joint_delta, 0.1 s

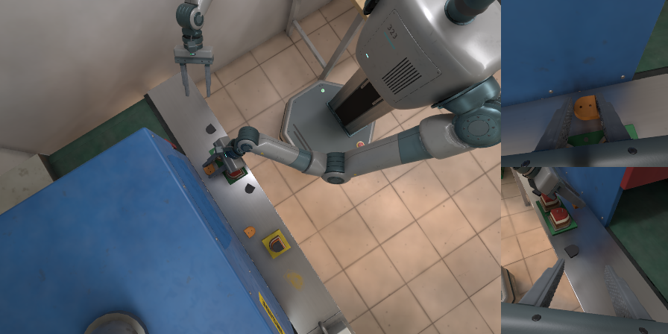R joints 35 69 -49 105 94 -45 -36, 594 -345 135, 39 56 -73, 82 -57 0, 68. L joints 33 -5 -48 81 -11 -76 46, 722 -84 48, 70 -4 -72, -6 -100 -1, 40. Torso joints 727. Base. Camera 640 79 1143, -6 -8 -100, -84 54 1

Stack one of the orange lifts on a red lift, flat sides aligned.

L507590492607663532349490 B500500500
